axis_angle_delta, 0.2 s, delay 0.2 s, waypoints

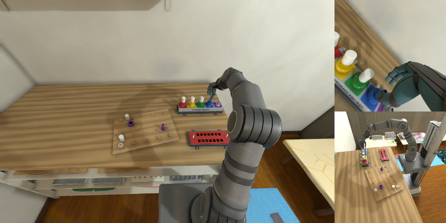R 596 -118 119, 0 0 -100, 100 2 0, 31, tips 18 16 104, 20 60 105, 5 61 106. Base. Camera 21 156 583, 70 -2 -72, -3 -100 0

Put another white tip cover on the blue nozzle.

position: -1.7 10.1 2.0; rotation: -0.17 0.24 -0.96 0.2; gripper: 3.2; thumb: -0.5 0.1 0.0; index: 0.0 0.1 0.0; middle: 0.0 0.0 0.0
base: 0.0 0.0 0.0
